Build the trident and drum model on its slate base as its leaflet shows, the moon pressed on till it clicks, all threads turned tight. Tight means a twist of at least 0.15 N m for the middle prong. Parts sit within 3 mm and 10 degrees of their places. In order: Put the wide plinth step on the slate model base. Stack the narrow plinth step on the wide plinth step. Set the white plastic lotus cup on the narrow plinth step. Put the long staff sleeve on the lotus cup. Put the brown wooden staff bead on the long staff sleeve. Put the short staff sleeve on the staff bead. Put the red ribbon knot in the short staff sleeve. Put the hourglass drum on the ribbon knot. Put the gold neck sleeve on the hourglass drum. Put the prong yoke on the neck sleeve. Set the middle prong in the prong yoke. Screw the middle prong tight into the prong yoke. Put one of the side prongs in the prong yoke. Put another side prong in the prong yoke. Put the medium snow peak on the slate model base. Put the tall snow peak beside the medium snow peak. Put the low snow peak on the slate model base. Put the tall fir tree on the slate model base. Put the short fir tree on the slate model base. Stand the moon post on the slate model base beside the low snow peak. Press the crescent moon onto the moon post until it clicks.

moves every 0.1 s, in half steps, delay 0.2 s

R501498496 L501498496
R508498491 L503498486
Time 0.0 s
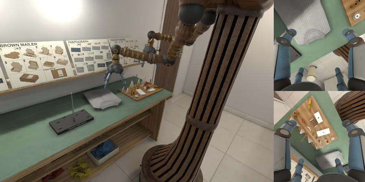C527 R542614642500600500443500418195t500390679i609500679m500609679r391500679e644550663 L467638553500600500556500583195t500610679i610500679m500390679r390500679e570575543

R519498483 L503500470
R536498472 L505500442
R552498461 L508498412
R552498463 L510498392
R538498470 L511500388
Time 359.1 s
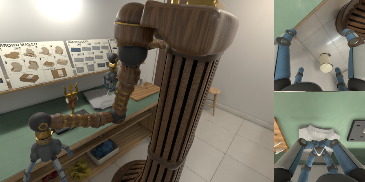C527 R457653548494600507400494499007t500486677i512498677m499512678r487501678e534560615 L407682382500600500558500582195t500610679i610500679m500390679r390500679e483643446

R452490383e390524433
R450492383e395522428
R448494383e397518420
R446492386e402516413
R441494387e411514410
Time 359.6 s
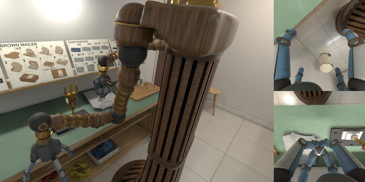C527 R444651516494600506400494500007t500485677i512498677m499512677r487501677e504566598 L407682381500600500558500582195t500610679i610500679m500390679r390500679e483643446

R439498391e416508405
R434502394t499509495m506484490r515490491e422504402
R427506399e429502399
R420510406e438504397
R414512413e444504394
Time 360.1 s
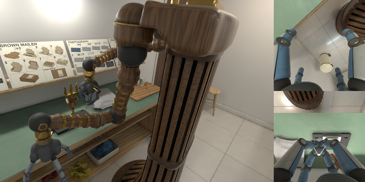C527 R429650488495600506400495500007t500485677i512498677m499512677r487501677e479569572 L407683381500600500558500582195t500610679i610500679m500390679r390500679e483643446

R409518420t499509495e453504394
R405524430t499509495m507484490e459504393
R399530451t499509495e468504398
R394534478t499509495e476506408
R401540520t499509495e488512435
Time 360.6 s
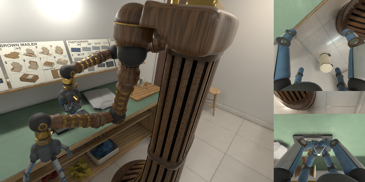C527 R403655461496600506400496500007t500485677i512498677m499512677r487501677e464569542 L407683381500600500558500582195t500610679i610500679m500390679r390500679e483643446

R414542557497500504500t499509495e495514462
R432540581496500501500t499509495e502514488
R451540587494498501500t498509495e506518503
R468538575494498501500t498509495e505518505
R481532560496500499500t498509495
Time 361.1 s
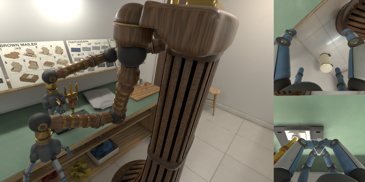C527 R378666467497600505400497500007t500485677i512498677m499512677r487501677e461572526 L407683381500600500558500582195t500610679i610500679m500390679r390500679e483643446

R491524539t498509495
R496516522t498510495
R500508510500498502500t498510495
Rt498509495m508483490
Rt498509494
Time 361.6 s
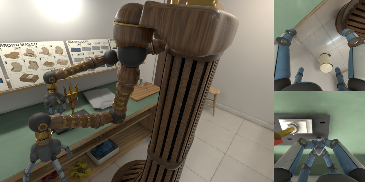C527 R373675480499600502400499499007t500485677i512498677m499512677r487501677e462575526 L407683381500600500558500582195t500610679i610500679m500390679r390500679e483643446

R504498503t498509494
Rt498509494
Rt498510494
Rt498510495
Rt498510495
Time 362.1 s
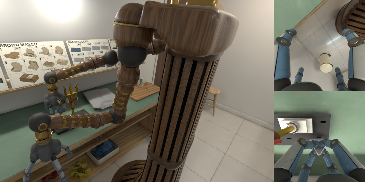C527 R372675480498600501400498499007t500485677i512498677m499512678r487501677e463576526 L407683381500600500558500582195t500610679i610500679m500390679r390500679e483643446

Rt498510495m508483489
R508498503t498510494
Rt498510494
Rt498510494
Rt498510494
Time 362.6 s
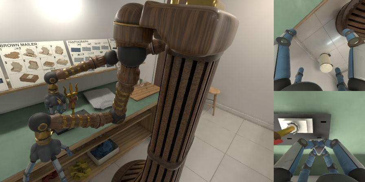C527 R373675481498600501400498499007t500486677i512498677m499512678r487501677e463576527 L407683381500600500558500582195t500610679i610500679m500390679r390500679e483643446

Rt498510494
Rt498510494
Rt498510494
Rt498510494
Rt498510494m509483489
Rt498510494
R504498501500502500500t498510494
R502500500t498510494
R502504498502500498500t498510494
R504510499504500499500t498510494
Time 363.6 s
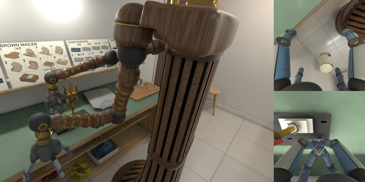C527 R373676481498600501400499500007t500486677i513498677m499512678r487501677e463576527 L407682381500600500558500582195t500610679i610500679m500390679r390500679e483643446

R504514499504502501500t498510494
R504516499t498510494
R504516501t498510494
R504512501t498510494
R504506501t498510494
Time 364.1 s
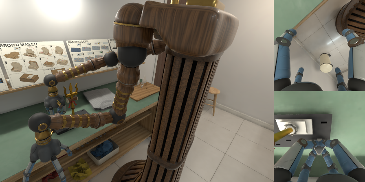C527 R373679480499600504400499500007t500486677i513498677m499512678r487501677e463577523 L407683381500600500558500582195t500610679i610500679m500390679r390500679e483643446

Rt498510494
Rt498510494
Rt497510494
Rt497510494
Rt497510494
Rt497510494
Rt497510494
Rt497510494
Rt498507496i492505496m504487493r511496494
Rt500502499i498502499m502496498r503498499
Rt500499500i501500500m500501500r499500500
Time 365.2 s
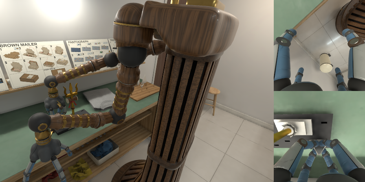C527 R373681480499600504400499500007t500486677i513498677m499512678r487501677e463578522 L407683381500600500558500582195t500610679i610500679m500390679r390500679e483643446

Rt500499500i501501500m500501500r499499500
Rt500498500i502501500m501502500r498499500
Rt500498499i503501499m501502499r498499499
Rt500493500i508502500m501508499r493499499
Rt500492501i510502501m501510500r491498500
Rt500494501i507502502m501507501r493499501
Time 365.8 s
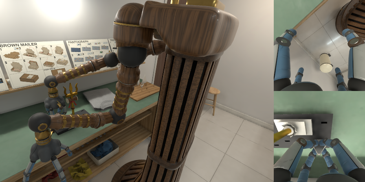C527 R373681480499600504400499500013t500483677i515497677m499515678r484501678e463578522 L407683381500600500558500582195t500610679i610500679m500390679r390500679e483643446

Rt500499501
Rr499500501
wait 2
R502496500t500499500i501500500m500501500r499500500
R502486500t500494500i505500500m500505500r495500500
R504472501
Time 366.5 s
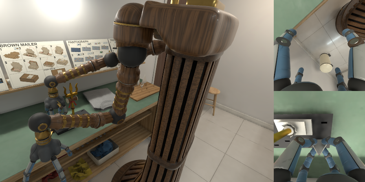C527 R373681480499600504400499500028t500476679i524500679m500524678r476500679e463578522 L407683381500600500558500582195t500610679i610500679m500390679r390500679e483643446

R504448501m500504501
R504426499t500499500e488464520
R501422494
R500430490500500498500
R500432480
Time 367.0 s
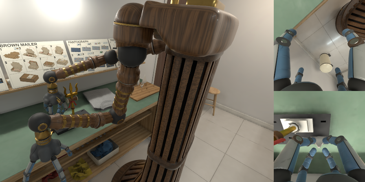C527 R373671480498600504400498500039t500471679i529500679m500529679r471500679e462574528 L407682381500600500558500582195t500610679i610500679m500390679r390500679e483643446

R499430473
R502422470e488460488
R506412467e486452489
R510400467e489452494
R518396471e492454501
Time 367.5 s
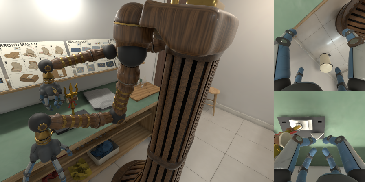C527 R372652474499600504400499500039t500471679i529500679m500529679r471500679e459564528 L407683381500600500558500582195t500610679i610500679m500390679r390500679e483643446

R526396478e494452511
R536398490e498454524
R545400508e505458542
R552408526e510464555
R561424544e516470568
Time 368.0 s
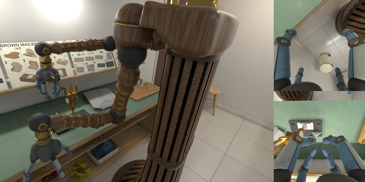C527 R377624468498600504400498500039t500471679i529500679m500529679r471500679e458551533 L407683381500600500558500582195t500610679i610500679m500390679r390500679e483643446

R568440559e526482580
R572456572e536490590
R573470579e540494591 Le498500498
R574486585e548504592
R573494587e553510589
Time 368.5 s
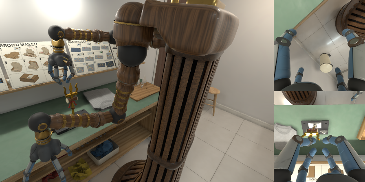C527 R393605480498600504400498500039t500471679i529500679m500529679r471500679e464543555 L407682381500600500558500582195t500610679i610500679m500390679r390500679e483642446

R571502586e556512584
R571508588e560516580
R571512590e565516577
R571516590e575516579
R569518590e578520573
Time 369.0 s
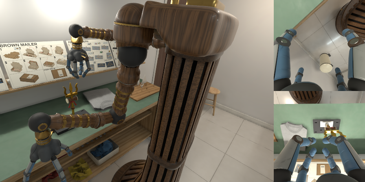C527 R412604503498600504400498500039t500471679i529500679m500529679r471500679e479546580 L407683381500600500558500582195t500610679i610500679m500390679r390500679e482643446

R569520590e583520570
R569520588e582518562
R567520588e587516559
R567522588e593518556
R567522588e594512550
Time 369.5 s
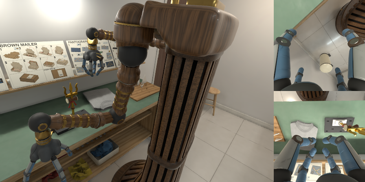C527 R428608525498600504400498500039t500471679i529500679m500529679r471500679e501550600 L407683381500600500558500582195t500610679i610500679m500390679r390500679e482643445

R567520588
R565520587502500500500
R565520587
R561520578e598508528
R538512548
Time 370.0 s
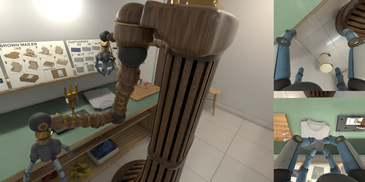C527 R447615552498600504400498500039t500471679i529500679m500529679r471500679e529554614 L407682381500600500558500582195t500610679i610500679m500390679r390500679e482643445

R514502515502500500500
hold
hold
hold
hold
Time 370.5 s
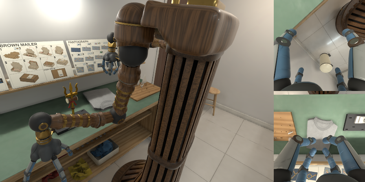C527 R456618563497600504400497500039t500471679i529500679m500529679r471500679e543556618 L407682382500600500558500582195t500610679i610500679m500390679r390500679e482643446

hold
R501500496
hold
hold
hold
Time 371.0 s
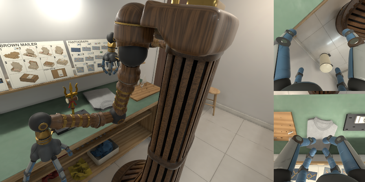C527 R455617563498600504400498500039t500471679i529500679m500529679r471500679e543555618 L407682382500600500558500582195t500610679i610500679m500390679r390500679e482643446

R528508536
R556516573
R569520590500500502500e610504512
R569522588
R568522586502500500500
